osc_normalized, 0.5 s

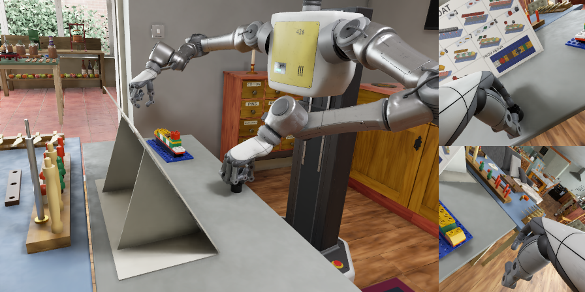R 549 -380 113, 0 0 -100, 98 20 0, 15, tips 16 29 122, 18 72 123, 7 47 80, -11 44 71. L 500 214 23, -2 -15 -99, -99 16 0, 7, tips 17 -33 122, 19 -65 124, 7 -47 80, -11 -44 71. Base. Camera 985 863 414, -52 -79 -33, -85 53 5

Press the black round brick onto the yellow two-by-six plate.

[0.000, 0.000, 0.000, 0.000, 0.000, 0.000, 0.72, 0.000, 0.000, 0.000, 0.000, 0.000, 0.000, 0.000, 0.000, 0.000, 0.000, 0.000, 0.000, 0.015, -0.043, 0.115, 0.016, -0.001, -0.003, 1.00, 0.004, -0.031, -0.008, 0.008, 0.031, -0.021, 0.001, 0.001, -0.037, 0.000, 0.000, -0.035, 0.000, 0.000, 0.000]
